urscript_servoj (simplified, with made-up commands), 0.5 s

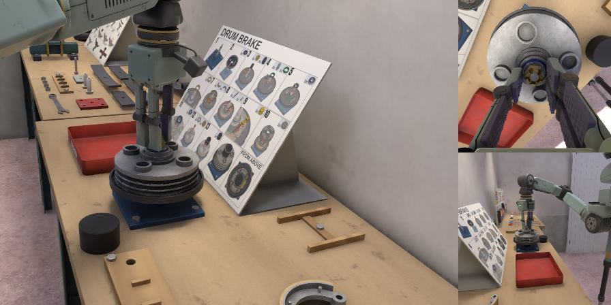R joints 57 113 -70 113 -60 97 97, 623 47 136, 0 0 -100, -57 -82 0, 29. Torso joints 566. Base. Camera 672 -670 410, 9 92 -39, 100 -7 7
servoj([0.9933, 1.9792, -1.2242, 1.9777, -1.0542, 1.6971, 1.7017])
rq_move(192)
set_torso([0.566])
set_base([0.000, 0.000, 0.0000])

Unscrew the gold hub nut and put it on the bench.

servoj([0.9950, 1.9811, -1.2247, 1.9782, -1.0548, 1.6943, 2.3562])
rq_move(235)
set_base([0.000, 0.000, 0.0001])
